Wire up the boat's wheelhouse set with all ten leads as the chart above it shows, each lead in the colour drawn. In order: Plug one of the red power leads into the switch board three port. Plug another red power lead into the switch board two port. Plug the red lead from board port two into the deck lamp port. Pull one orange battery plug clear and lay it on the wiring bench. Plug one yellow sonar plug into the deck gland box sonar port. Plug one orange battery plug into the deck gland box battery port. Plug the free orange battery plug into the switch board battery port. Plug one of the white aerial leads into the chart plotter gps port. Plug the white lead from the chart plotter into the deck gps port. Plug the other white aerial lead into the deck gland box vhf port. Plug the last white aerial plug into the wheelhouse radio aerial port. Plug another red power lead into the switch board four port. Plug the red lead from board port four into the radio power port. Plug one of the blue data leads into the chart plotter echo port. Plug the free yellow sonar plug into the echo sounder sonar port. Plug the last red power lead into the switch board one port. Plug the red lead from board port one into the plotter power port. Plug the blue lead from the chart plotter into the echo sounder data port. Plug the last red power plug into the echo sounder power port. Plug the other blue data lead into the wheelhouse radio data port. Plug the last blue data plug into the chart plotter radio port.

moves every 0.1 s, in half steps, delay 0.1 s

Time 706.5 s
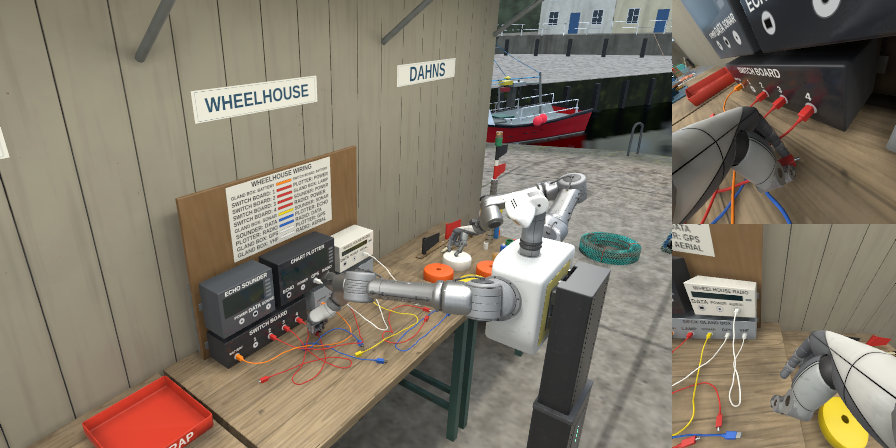C522 R623729719461591483460500592016t515528634i516573635m507547580r489544571e735654703 L472787660491597521593500537008t516467634i517432635m507453575r489456570e515693585

Lt500503500m500501504
Lt500501500m500499502
Li500499500
Lm500499501
L501500496502500501500
L502500492513500506500i500501500
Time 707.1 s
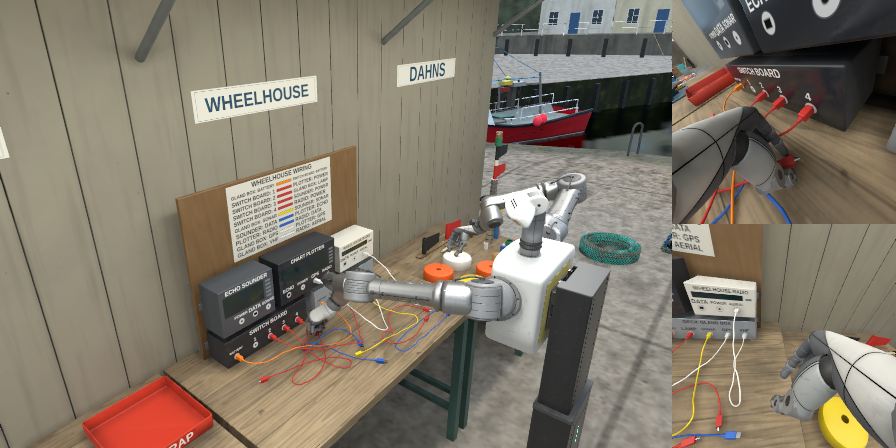C522 R623729719461591483460500592016t515528634i516573635m507547580r489544571e735654703 L472787660491597521593500537012t515469634i516428636m507454580r489456571e515693585

L504500489528500511500
L505502483541500517500t500499500
L506504481547500518500
L507504483545500516500i499501499
L506504487538500514500
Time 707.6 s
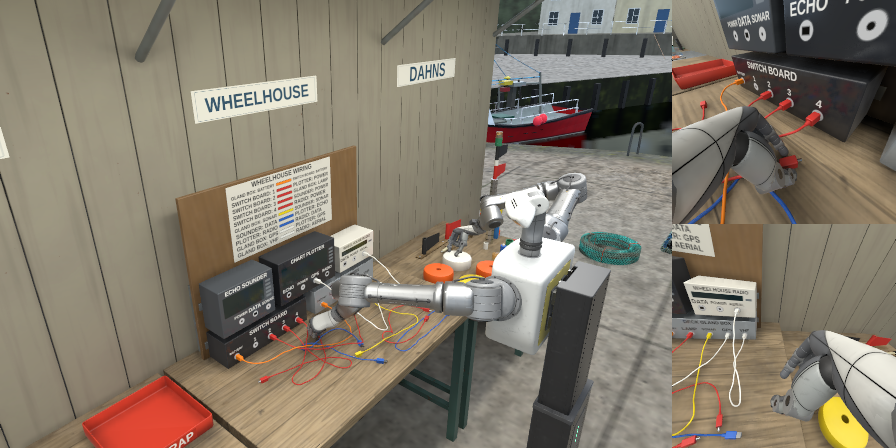C522 R623729719461591483460500592016t515528634i516573635m507547580r489544571e735654703 L472787658479583552593500537011t515468634i516430635m507453580r489456571e510693574

L502504492520500508500
L501500498507500504500i500500501
L501500498t500501500
L501500498500500500500
Lt500499500i500502500
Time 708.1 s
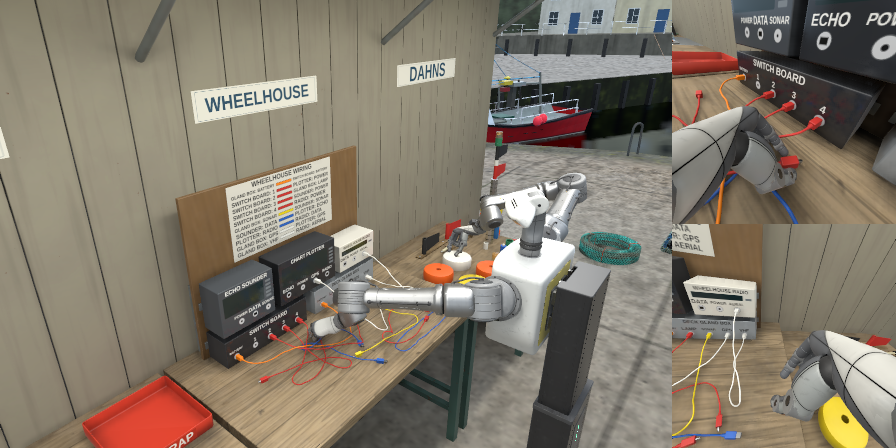C522 R623729719461591483460500592016t515528634i516573635m507547580r489544571e735654703 L473787658476576560593500537010t516468634i516430636m507453580r489456571e509695571

Lt501496500i501506499
L501502498
Lt501495500
Lt500496499i500504499
Lt502481493i503519493m500500498r500500498
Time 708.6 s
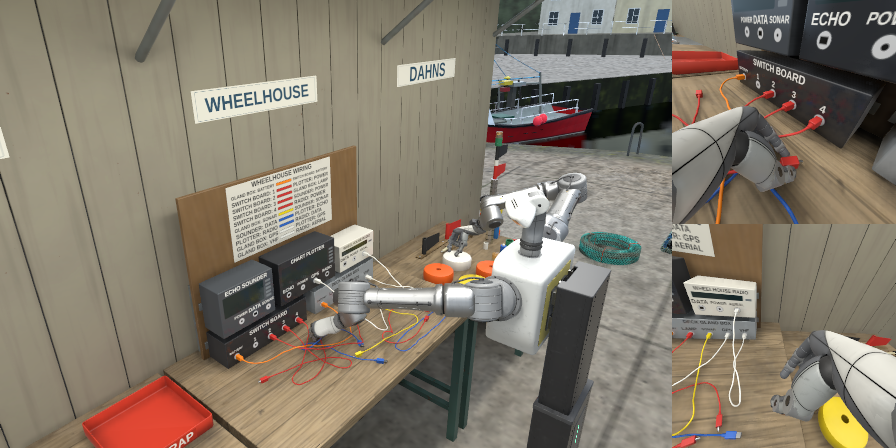C522 R623729719461591483460500592016t515528634i516573635m507547580r489544571e735654703 L473787658476576560593500537004t516465634i517435635m507453580r489456571e509695571

Lt504467485i506532484m500500496r500500497
Lt505461480i508537479r500500497
L501498496t505463481m500500497r500500497
L501492496506500502500t505463481m500500497r500500497
L502480494513500506500t503469486i506531485m500500497r500500497
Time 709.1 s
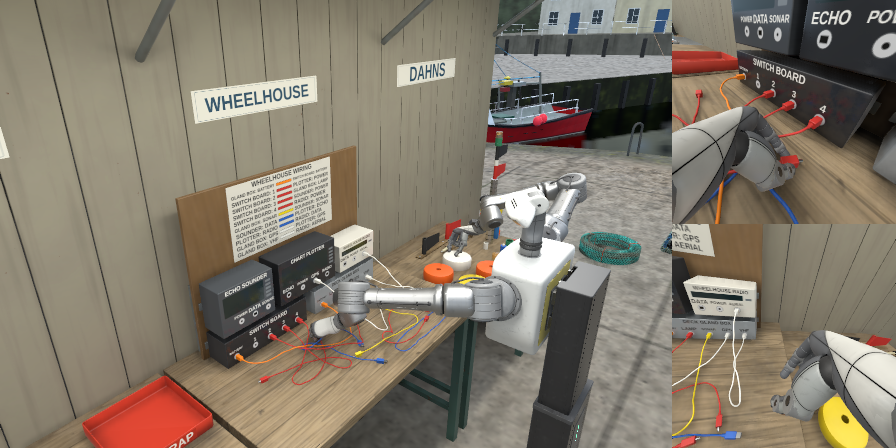C522 R623729719461591483460500592016t515528634i516573635m507547580r489544571e735654703 L473787658476576561593500537000t517461633i517437635m507453575r489456567e509695571

L502460492517500507500t502477491i504524490m500500497r500500497
L507440490517500507500t501483494i503518493m500500497r500499497
L510426488515500507500t501483494m500500497r500499497
L512418487513500504500t502481493i501521491m500500497r500499497
L512414489513500504500t502476491i504524490m500500497
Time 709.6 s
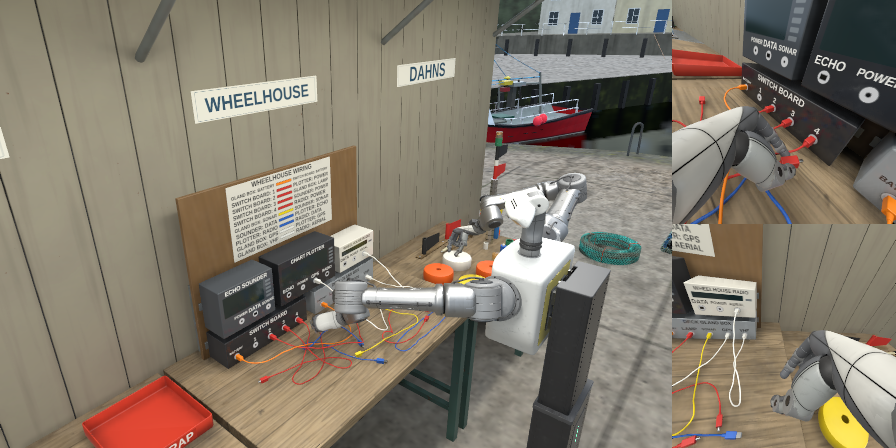C522 R623729719461591483460500592016t515528634i516573635m507547580r489544571e735654703 L474771656472565570593500537001t516463634i518437635m507453571r489455562e507688562

L512414489513500506500t503472488i504528487m500499498r500499498e495452475
L510414486513500506500t503468486i503531484m500499498
L510416486513500504500t504465483i507534481r500498499
L512418487511500504500t505461480i507538478m500499499
L512416489511500505500t505461480
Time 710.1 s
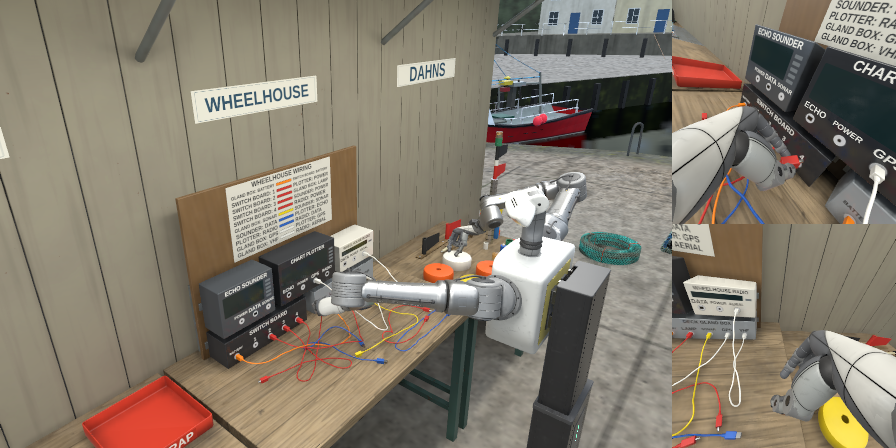C522 R623729719461591483460500592016t515528634i516573635m507547580r489544571e734653703 L477751654469556577593500537001t517462634i518438635m507452568r489454560e505678556

L509426490511500505500t505462480
L507442490510500503500t505462480
L504468495t505462480
L501490496t505462481
Lt505462481
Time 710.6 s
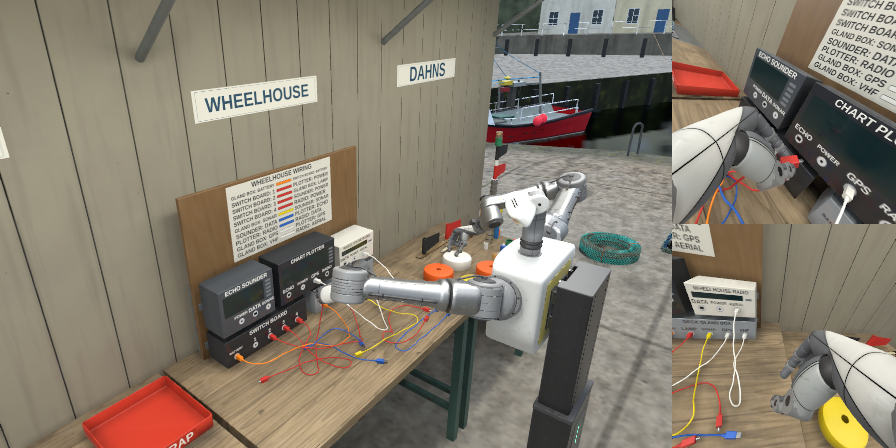C522 R623729719461591483460500592016t515528634i516573635m507547580r489544571e734653703 L479736652468550580593500537001t517462633i517437635m507451567r489453560e505670549

Lt504462481
Lt504462481
Lt504462481
Lt504462481
L503498497t504462481
Lt504462481
Lt504462481
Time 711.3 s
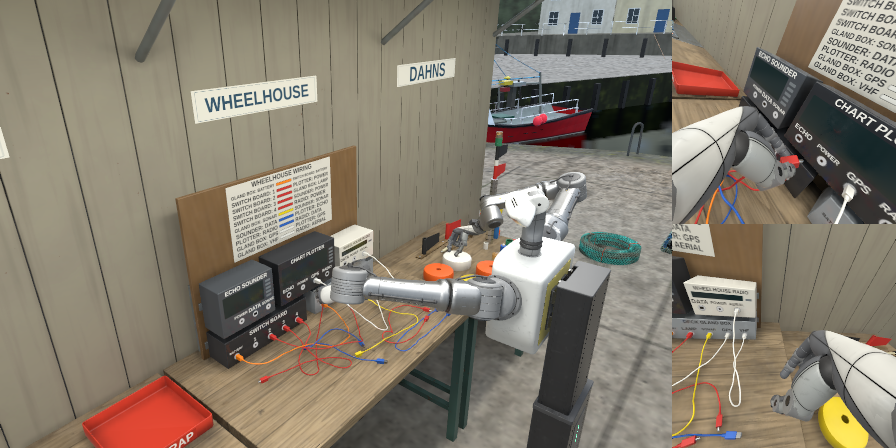C522 R623729719461591483460500592016t515528634i516573635m507547580r489544571e734653703 L479737652468550580593500537001t517462633i517437635m507451567r489453560e505670549

L501498498t504462481
Lt504462481
Lt504462481 B500497500
Lt504462481 B500489500
Lt504462481 B499478500
Lt504462481 B499467500
L509494505499500502500t504462481 B499456500
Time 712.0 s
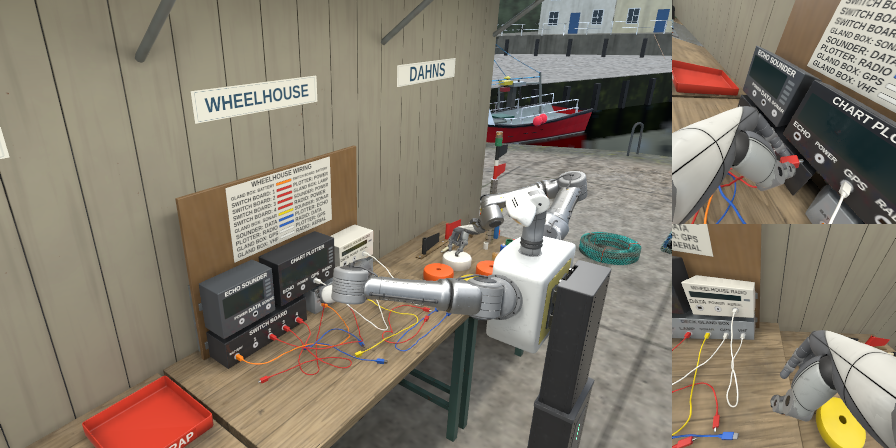C522 R626728723462591483460500592016t515528634i516573635m507547580r489544571e740653709 L482737656468550581593499537001t517462633i517437635m507451567r489453560e511670555

R509502505499500502500 Lt504462481 B499447501
L505498504t502469486i506532484 B499441501
Lt501476491i505525489m500499499r500500499 B499438501
Lt499483494i503519493 B499436500
Lt499483494 B499437500
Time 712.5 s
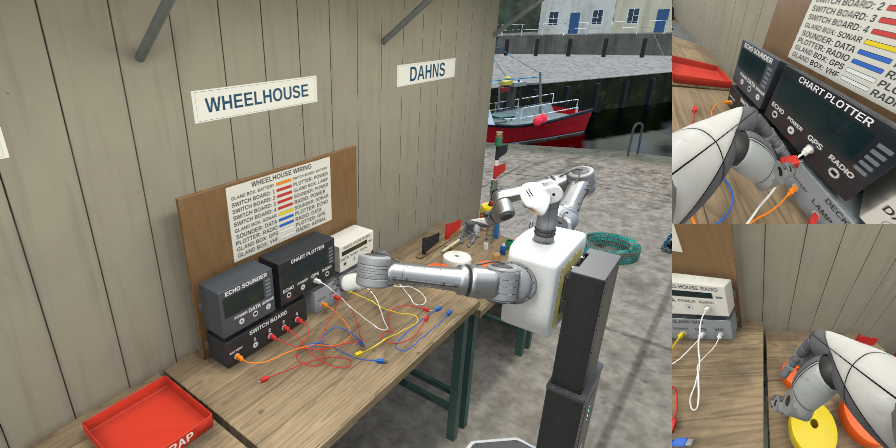C522 R646729746461590483460500592016t515528634i516573635m507547580r489544571e760653732 L503737679468550580593500537002t516462634i517437635m507451567r489453560e531671578

L501498496t499482494m500501500 B499440500
Lt499482494r500500501 B499445501
Lt499481493m500501501 B499452501
Lt499481493i503518493 B499461500
Lt499481493 B499472500
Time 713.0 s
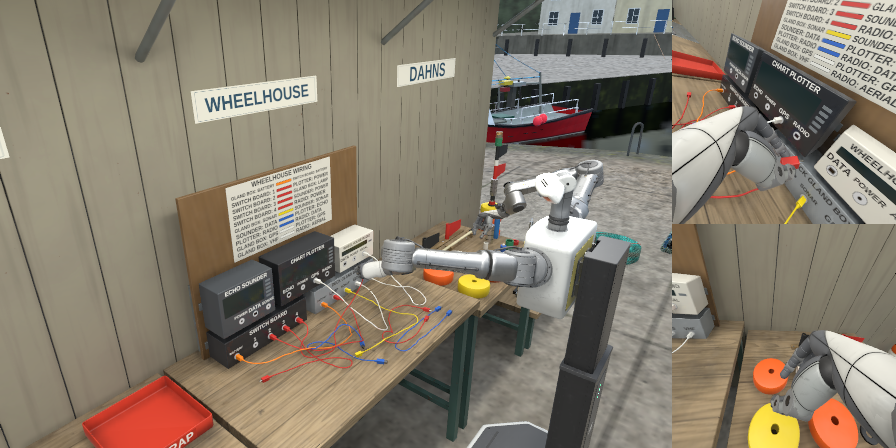C522 R664729766461590483460500591016t515528634i516573635m507547580r489544571e776653750 L521736699467550580593501537003t516463634i517438635m508451567r489453560e547671595

Lt499481493 B499484500
Lt499481493
Lt499481493
Lt499481493
Lt499481493
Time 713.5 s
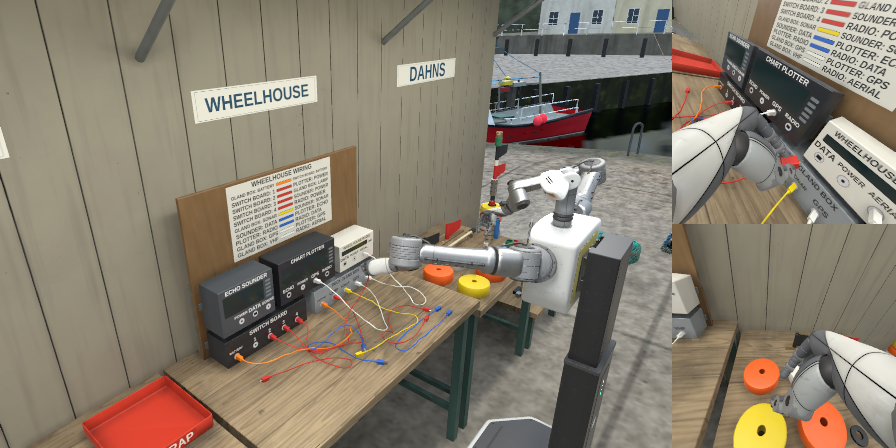C522 R669728771461590483460500591016t515528634i516573635m507547580r489544571e781653756 L526737703467550580593500538002t516463634i517438635m508452567r489453560e553671600

Lt499481493
Lt499481493
Lt499481493
Lt499481493
Lt498481493
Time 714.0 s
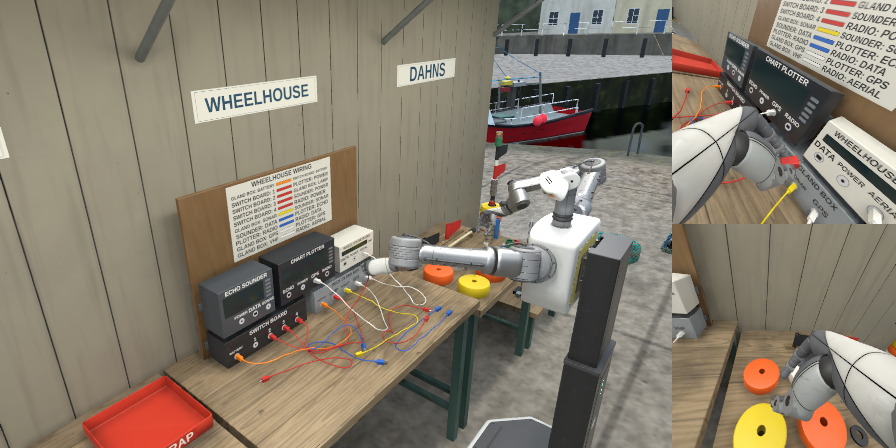C522 R670729771461590483460500592016t515528634i516573635m507547580r489544571e782653755 L526737704467550580593500537002t516463634i517438635m508452567r489453560e553670601

Lt498481493
L501498498t498481493
L503498518494490498500t498481493
L508500542487480494500t498481493
L512496569479468487500t499477491i504522490
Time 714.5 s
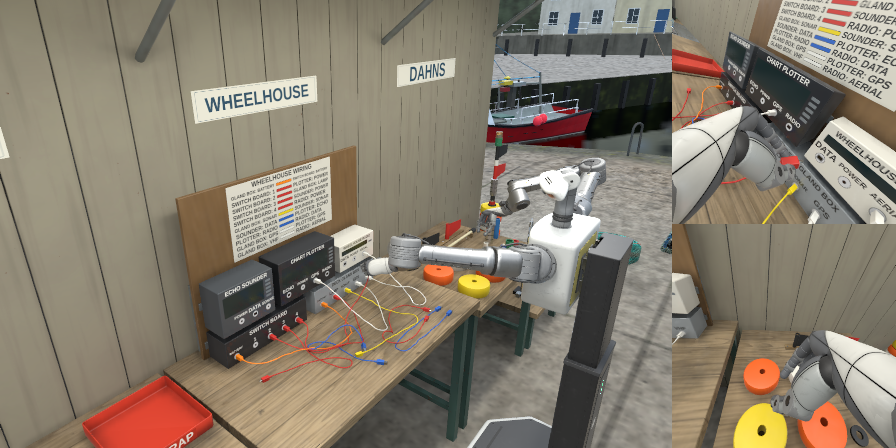C522 R669729771461590483460500591016t515528634i516573635m507547580r489544571e781653755 L526737705466551579592500540002t516463634i517438635m508452567r489453560e553671603

L516490584474460484500t500473489i505526488
L521494588474458482500t500469487i505530485
L523502582476460482500t501466484i505533482
L510520570482468484500t502462481i507536479
L490536560489478488500t502461480i506537478
